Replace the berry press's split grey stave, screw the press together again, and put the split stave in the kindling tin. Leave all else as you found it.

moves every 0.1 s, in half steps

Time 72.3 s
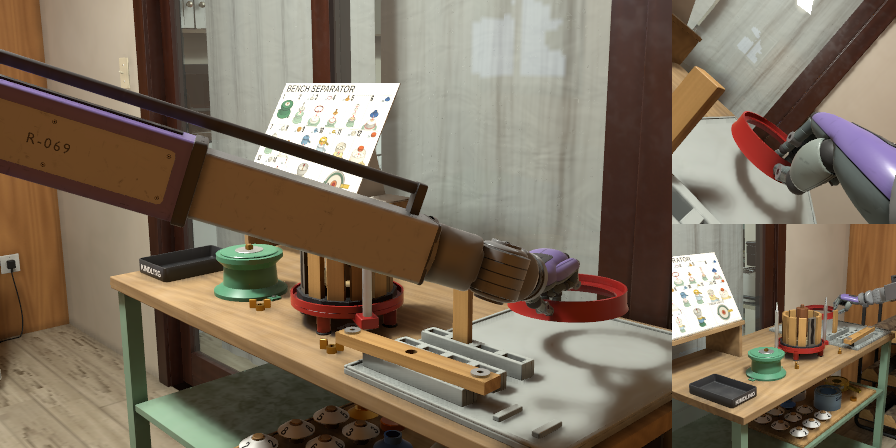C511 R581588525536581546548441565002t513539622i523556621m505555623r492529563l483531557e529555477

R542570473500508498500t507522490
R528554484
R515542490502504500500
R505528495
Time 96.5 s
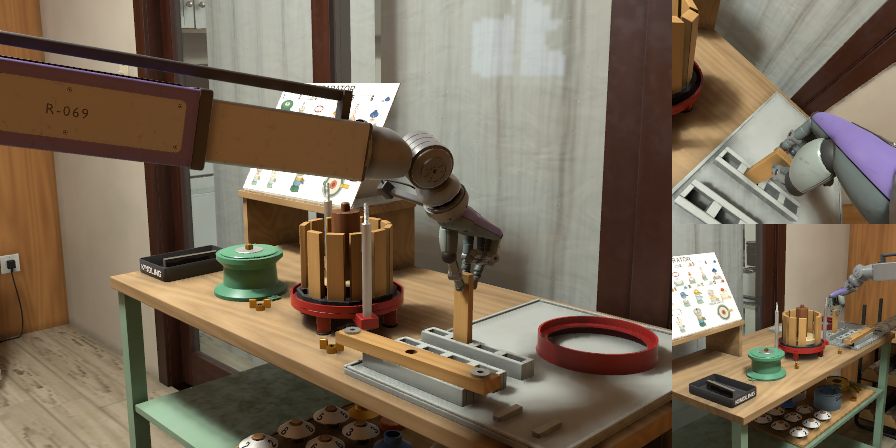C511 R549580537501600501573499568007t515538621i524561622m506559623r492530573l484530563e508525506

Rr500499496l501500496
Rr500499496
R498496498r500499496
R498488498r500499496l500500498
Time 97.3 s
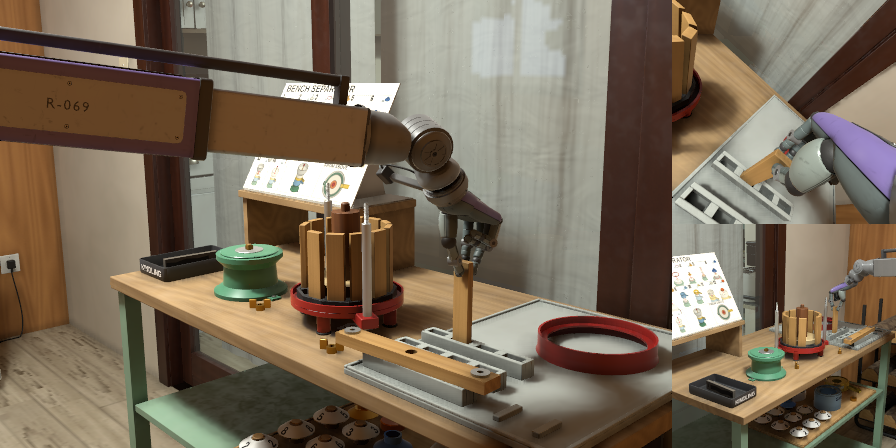C511 R549573537501600501573499568007t515538621i524561622m506559623r492528566l484531557e508520506

R500448498
R500462498t501515494r500500497
hold
hold
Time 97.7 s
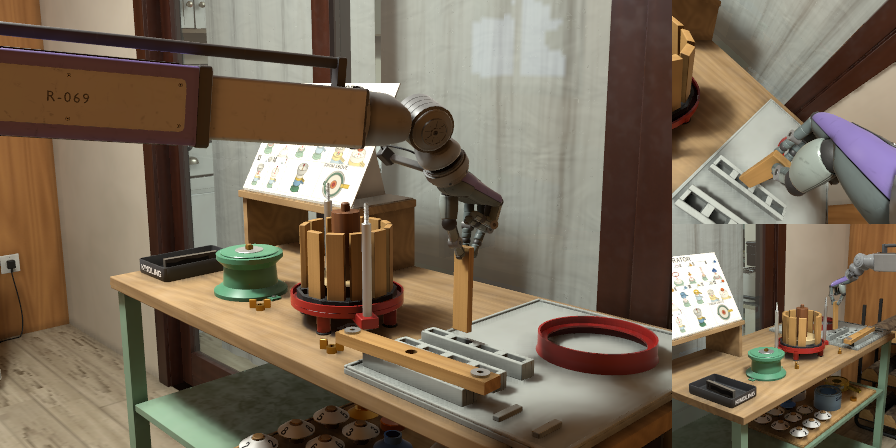C511 R549567537501600501573499568007t515538621i524561622m506559623r492528565l484531556e508514506

hold
R492486503
R481470509500502498500
R463442521501504496500
R447420531501508496500
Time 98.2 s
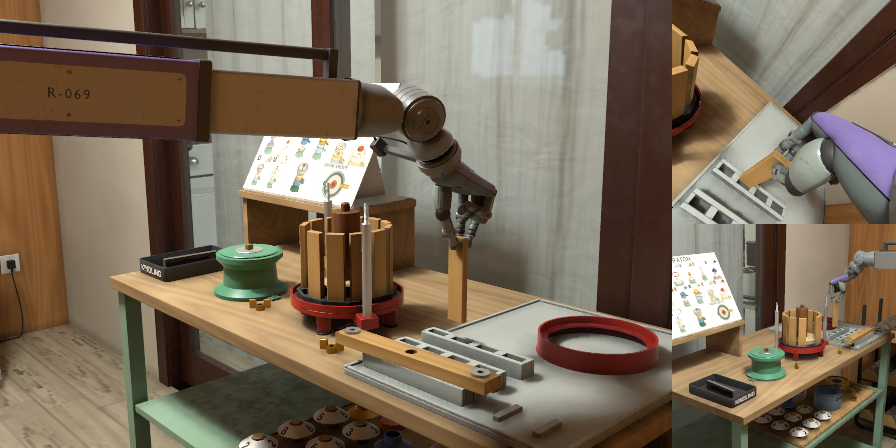C511 R546562539502600501574498567007t515538621i524561622m506559623r492528565l484531556e504510507

R436400540503510494500
R432394541503510494500
R432390543503508494500
R430390543501510494500
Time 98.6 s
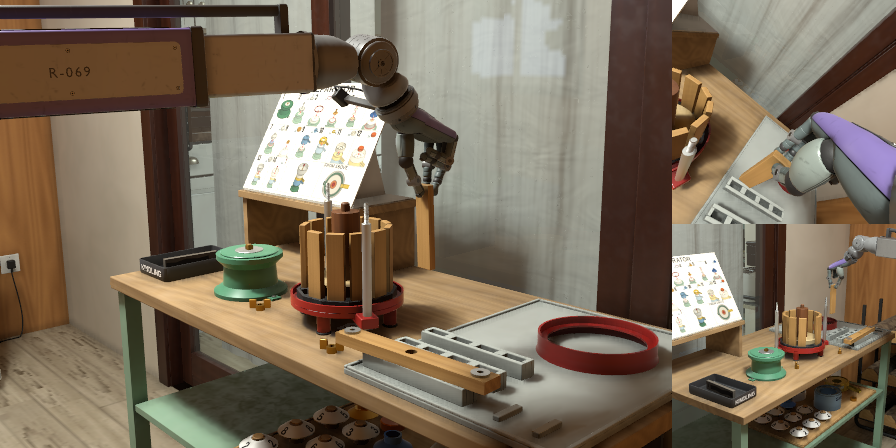C511 R533542547506600502578494562007t515538621i524561622m506559623r492528565l484531556e489494514

R432390543501510494500
R429392545501510494500
R425404548503510494500t500514494m500490495
R416418553503512492500
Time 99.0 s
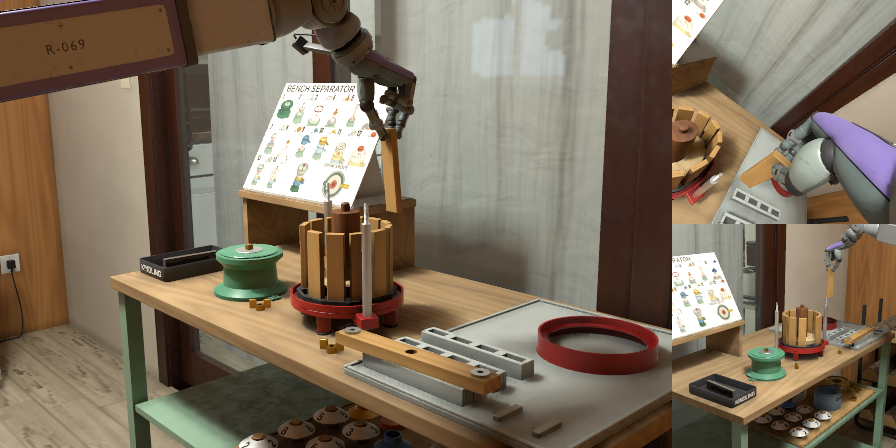C511 R519521557511599502582490557007t515538621i524561622m506559623r492528565l484531556e473478522

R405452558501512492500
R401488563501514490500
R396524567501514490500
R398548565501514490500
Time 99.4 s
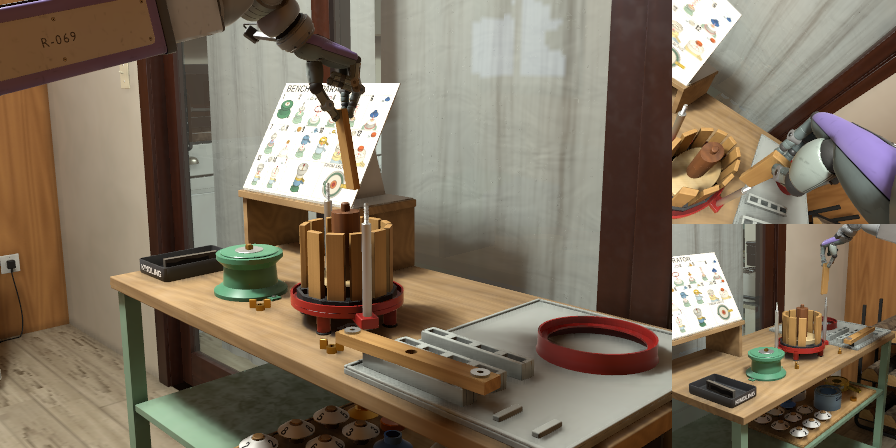C511 R500517569518598502586484548007t515537621i524560622m507559623r492528565l484531556e452477533

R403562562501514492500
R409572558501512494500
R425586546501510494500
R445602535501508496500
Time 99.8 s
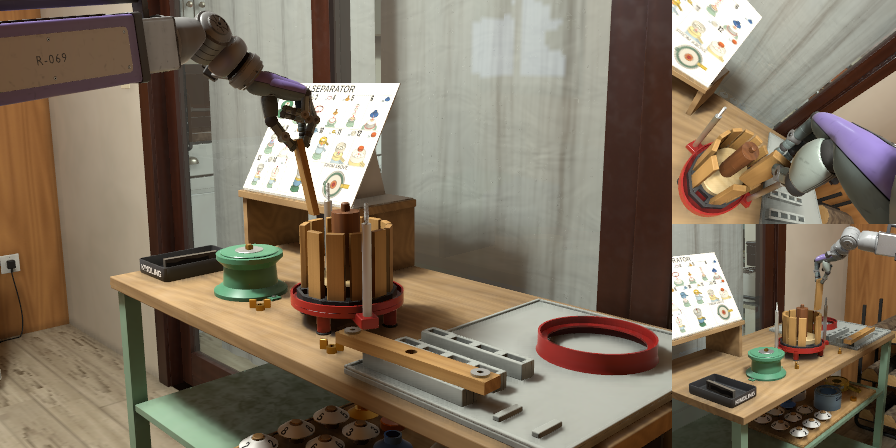C511 R482531581523597500589479541007t515537621i524560622m507559623r492528565l484531556e434490545

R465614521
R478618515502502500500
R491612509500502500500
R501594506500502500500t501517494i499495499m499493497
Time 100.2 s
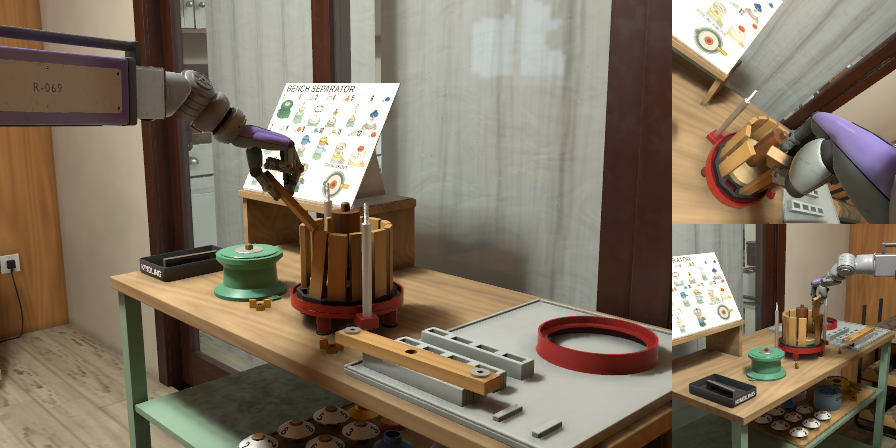C511 R476553585525597500589477538009t515534622i523558622m507558622r492528565l484531556e429508549

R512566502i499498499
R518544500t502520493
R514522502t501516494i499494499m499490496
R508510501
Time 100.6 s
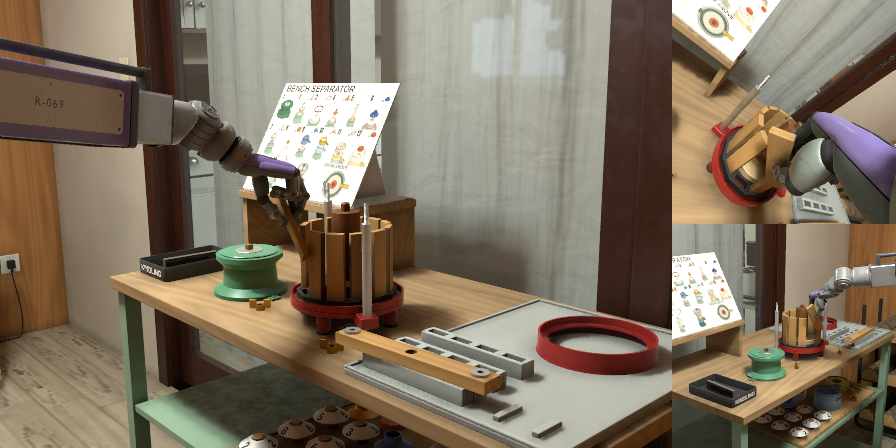C511 R479563586525597500590477538007t515537622i523560622m507559622r492528565l484531556e431517550

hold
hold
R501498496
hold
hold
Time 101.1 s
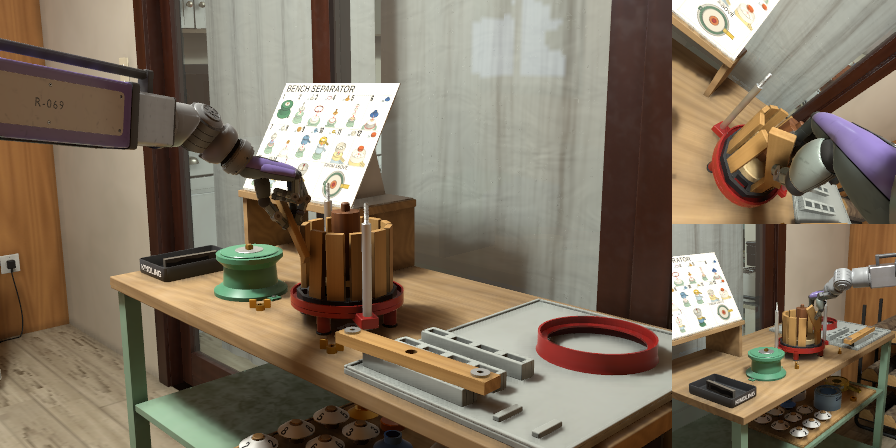C511 R479564586525597500590477538007t515537622i523560622m507559623r492528565l484531556e431517550

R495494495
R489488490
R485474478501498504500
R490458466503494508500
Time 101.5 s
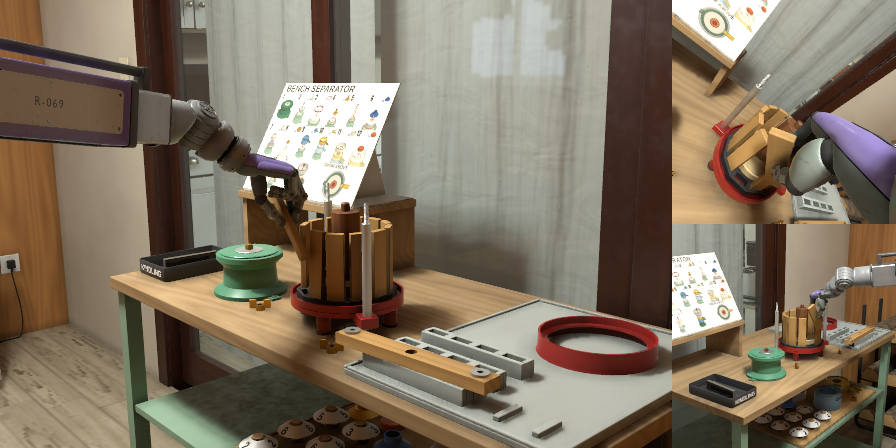C511 R477562585524597500590478538007t515537622i523559622m507559623r492528565l484531556e430515548

R511442449506488517500
R535432436509482523500
R557434425513480526500
R571444421515480522500
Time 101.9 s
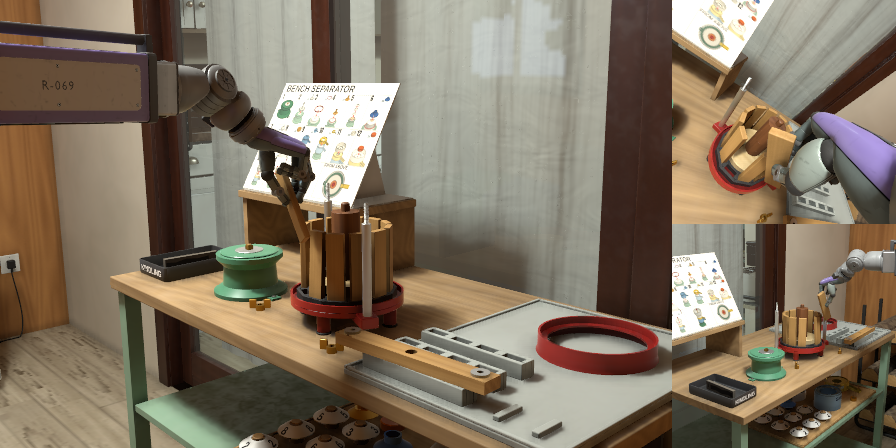C511 R482550573510599507588488547007t515537622i523559622m507559623r492528565l484531556e439503533

R580462418515482520500
R584478418514482516500
R587500421516482514500
R589516425519484511500
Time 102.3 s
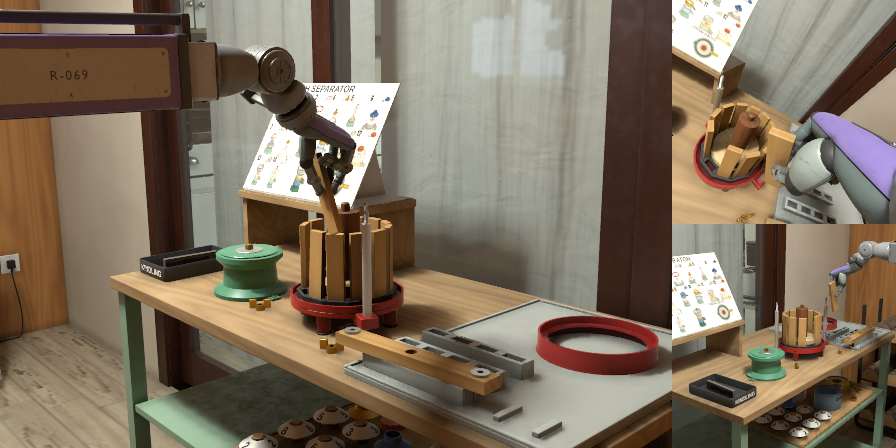C511 R498546558496598518582493556007t515537622i523559622m507559623r492528565l484531556e459499515

R591528425519484509500
R592534430519486507500
R593542440518486504500
R594548450516488504500
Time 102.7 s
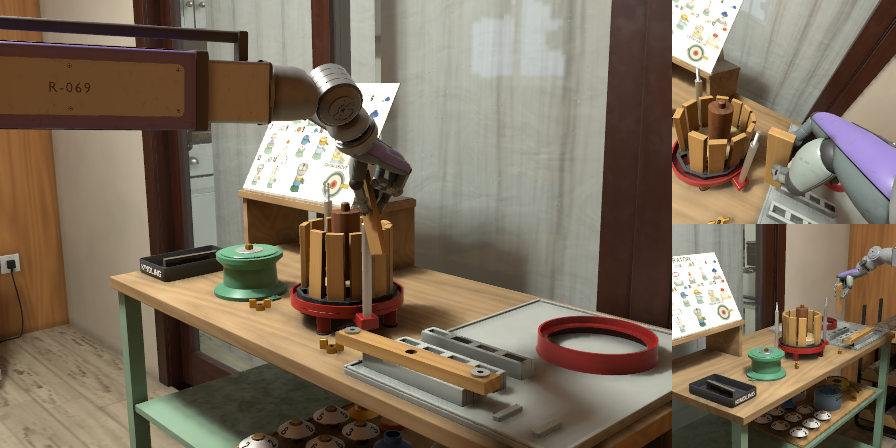C511 R516552545488595529577490564007t515537622i523559622m507559623r492528565l484531556e480507500

R594556458512490502500m498489495
R596560464512492502500
R597562469512492502500
R591562472510492501500
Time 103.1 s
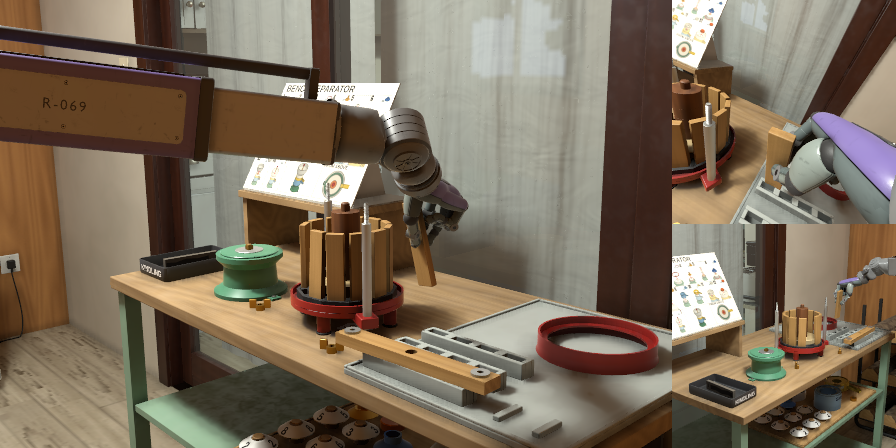C511 R535564539484592537572485567007t515537622i523560622m506558622r492528565l484531556e502520492

R574558476508492499500
R555556481506496499500
R528550488504498501500
R511544495
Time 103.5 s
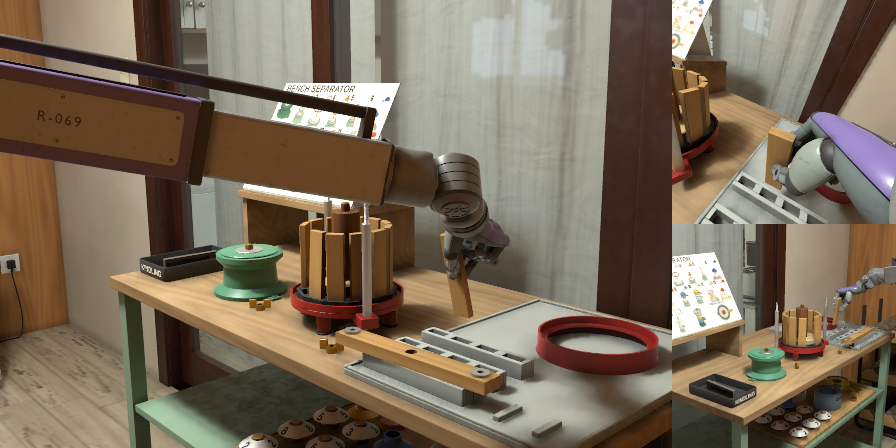C511 R547576535482590540570482569007t515537622i523560622m506558622r492528565l484531556e516531487

R500532498
R498520500
hold
hold
